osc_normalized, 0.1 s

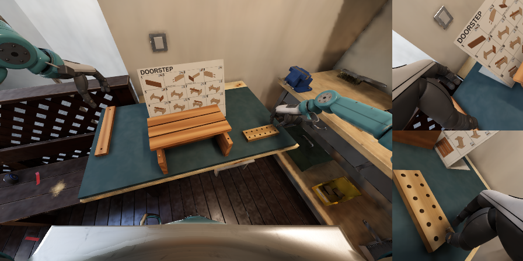R 561 -409 77, 0 0 -100, 77 64 0, 7, tips 15 31 124, 15 63 126, 6 43 74. L 494 337 297, 0 0 -100, -100 5 0, 72, tips 15 -3 124, 21 -90 125, 4 -90 125. Base. Head 0 52. Camera 114 0 579, 62 0 -78, 0 -100 0

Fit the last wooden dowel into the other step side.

[0.007, 0.007, -0.023, 0.000, 0.000, 0.000, 0.85, 0.000, 0.000, 0.000, 0.000, 0.000, 0.000, 0.000, 0.000, 0.000, 0.000, 0.000, 0.000, 0.000, 0.000, 0.000, -0.49, 0.000, 0.000, 0.000, 0.000, 0.000, 0.000, 0.000, 0.000, 0.000, 0.000, 0.000, 0.000, 0.000, 0.000]
